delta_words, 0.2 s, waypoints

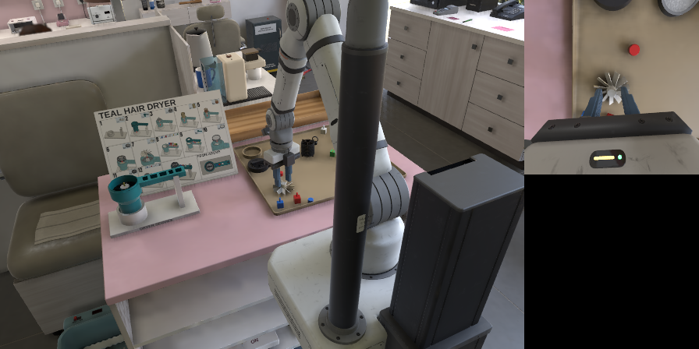R 21 731 1044, 1 100 -1, 80 0 60, 34. Base. Camera 771, -4 56 83, 100 6 0

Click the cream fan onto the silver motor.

R down 10 tipright 1 B500500500
